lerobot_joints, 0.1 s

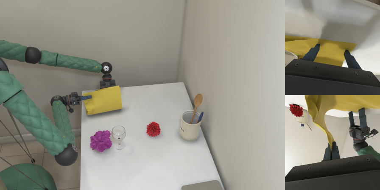R joints 6 42 -55 117 -60 -93 -107, 585 -295 136, 81 -58 -4, 53 76 -38, 2. L joints 53 -8 -73 44 -98 75 -91, 755 -303 16, -37 -39 -85, 72 -69 0, 80. Torso joints 859. Camera -341 -1418 1446, 59 44 -67, 60 -80 1
{"right_j1.pos": 5.6, "right_j2.pos": 41.7, "right_j3.pos": -54.6, "right_j4.pos": 116.8, "right_j5.pos": -60.2, "right_j6.pos": -93.4, "right_j7.pos": -106.9, "right_grip.pos": 2, "left_j1.pos": 52.6, "left_j2.pos": -7.6, "left_j3.pos": -73.4, "left_j4.pos": 43.9, "left_j5.pos": -97.7, "left_j6.pos": 75.1, "left_j7.pos": -91.3, "left_grip.pos": 73, "t1.pos": 858.7}

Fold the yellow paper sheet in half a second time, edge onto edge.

{"right_j1.pos": 7.3, "right_j2.pos": 40.4, "right_j3.pos": -56.1, "right_j4.pos": 115.0, "right_j5.pos": -60.1, "right_j6.pos": -93.6, "right_j7.pos": -113.3, "right_grip.pos": 0, "left_j1.pos": 52.4, "left_j2.pos": -7.7, "left_j3.pos": -73.4, "left_j4.pos": 43.8, "left_j5.pos": -97.8, "left_j6.pos": 74.8, "left_j7.pos": -91.6, "left_grip.pos": 73, "t1.pos": 858.4}
